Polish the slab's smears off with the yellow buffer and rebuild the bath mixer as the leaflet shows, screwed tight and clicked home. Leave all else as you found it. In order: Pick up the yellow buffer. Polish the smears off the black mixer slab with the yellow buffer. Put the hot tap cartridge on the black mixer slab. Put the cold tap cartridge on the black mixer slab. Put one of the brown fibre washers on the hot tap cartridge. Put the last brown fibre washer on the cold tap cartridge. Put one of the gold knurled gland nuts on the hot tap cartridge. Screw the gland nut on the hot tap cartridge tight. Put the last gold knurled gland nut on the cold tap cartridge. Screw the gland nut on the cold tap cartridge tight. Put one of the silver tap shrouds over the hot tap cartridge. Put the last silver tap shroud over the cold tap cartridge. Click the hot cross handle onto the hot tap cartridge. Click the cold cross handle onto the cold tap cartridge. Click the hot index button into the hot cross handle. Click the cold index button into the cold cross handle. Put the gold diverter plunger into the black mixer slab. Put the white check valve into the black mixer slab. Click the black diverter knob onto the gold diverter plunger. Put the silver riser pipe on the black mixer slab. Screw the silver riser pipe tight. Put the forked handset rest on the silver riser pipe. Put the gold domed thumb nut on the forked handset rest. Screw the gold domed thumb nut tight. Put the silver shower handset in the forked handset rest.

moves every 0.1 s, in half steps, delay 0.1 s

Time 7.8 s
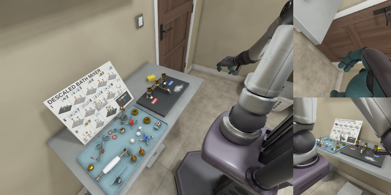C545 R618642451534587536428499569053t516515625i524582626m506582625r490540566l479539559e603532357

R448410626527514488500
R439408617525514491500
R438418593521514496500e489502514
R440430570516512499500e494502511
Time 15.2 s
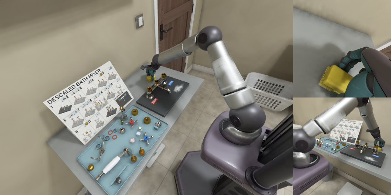C545 R490664470500600500459500591048t515515625i524579626m506578625r490541566l479539560e559563397

Rt500504500i500494500m500495500
Rt500504500i500494500m500495500
Rt500504500i500494500m500495500
Rt499500500i500494500m500499500
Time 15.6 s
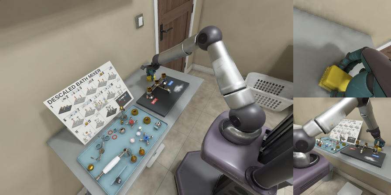C545 R490664470500600500459500591038t515519625i524572626m506572626r490541566l479539560e559563397

Rt501515497i499492498m500493498r500500499l500500499
Rt503532491i498486496m499486495r500500497l501500497
R501494498t505543483i497481493m499481492
R501470498i497480493r500500497l501501497
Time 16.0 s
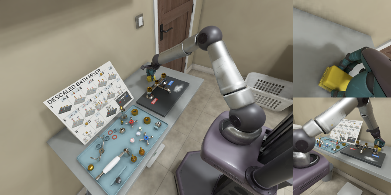C545 R490664470500600500459500591034t515521624i524570626m506570625r490540564l479539558e559563397

R502438497t505542483i497477493m500479491r500500497l501500497
R505398496l500500498
R512374491500502500500t504541483r500500497l500500498
R528372481500514500500e539438457
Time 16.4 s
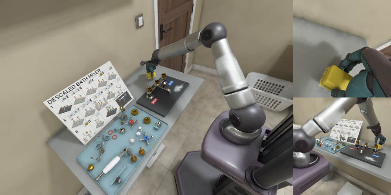C545 R490654470500600500459500591034t515522624i523570626m507570625r490540561l479539555e562560395

R547386466500528500500m498479491r500500497l500501498
R572412447500548500500
R591436434500562500500
R607462424500572500500i498477492r499501498l500501498
